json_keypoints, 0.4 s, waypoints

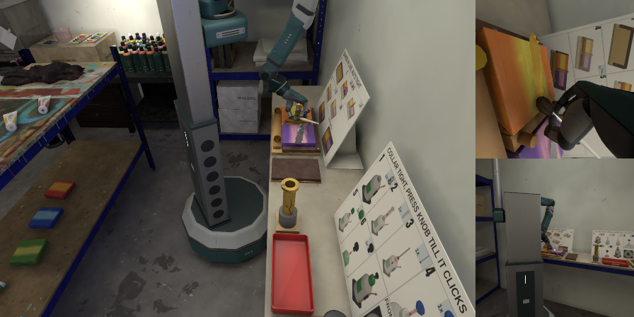R 271 -270 64, -15 -50 -85, 97 -24 -3, 1, tips 18 34 106, 19 55 107, 7 45 63. Base. Camera -360 -1125 735, 29 72 -64, 91 -42 -6
{"arm": {"points": [288.8, -209.7, 166.2, 260.9, -267.5, 64.3, 281.0, -272.5, 63.7], "thumb": [17.6, 34.2, 106.4], "index": [18.9, 55.2, 107.4], "middle": [6.5, 44.8, 63.1]}, "base": [0.0, 0.0, 0.000]}

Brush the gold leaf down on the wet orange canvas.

{"arm": {"points": [291.7, -204.3, 174.2, 265.2, -262.7, 72.3, 284.7, -267.2, 71.8], "thumb": [18.6, 40.0, 103.7], "index": [19.6, 50.2, 104.5], "middle": [6.6, 44.8, 63.1]}, "base": [0.1, 0.0, 0.000]}
